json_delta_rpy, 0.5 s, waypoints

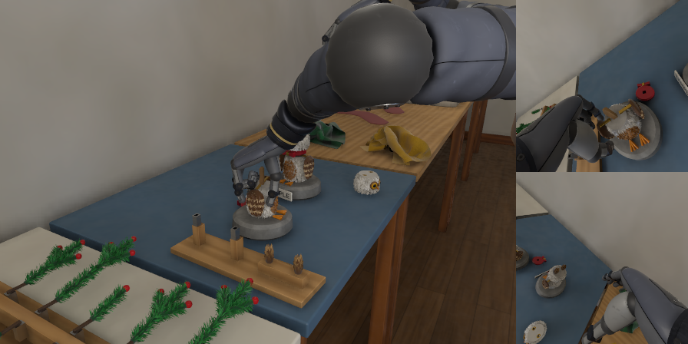R 479 -172 320, 0 0 -100, 100 0 0, 96, tips 15 -12 123, 21 106 124, 4 106 125, -13 107 122, -28 104 102. L 562 192 82, -1 2 -100, -100 -9 1, 26, tips 15 -18 124, 15 -75 125, 7 -44 72, -10 -41 62, -22 -40 56. Base. Camera 245 855 410, 40 -85 -35, -91 -42 -1

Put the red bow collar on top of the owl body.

{"right": {"position": {"x": -0.2, "y": 0.0, "z": 0.2}}, "left": {"position": {"x": 0.2, "y": 0.0, "z": 10.8}, "thumb": {"thumb_x": 0.1, "thumb_y": 0.2, "thumb_z": 0.0}, "middle": {"middle_x": 0.0, "middle_y": 0.0, "middle_z": 2.0}, "ring": {"ring_x": 0.0, "ring_y": -0.5, "ring_z": 3.7}, "little": {"little_x": 0.1, "little_y": -0.8, "little_z": 1.8}}}
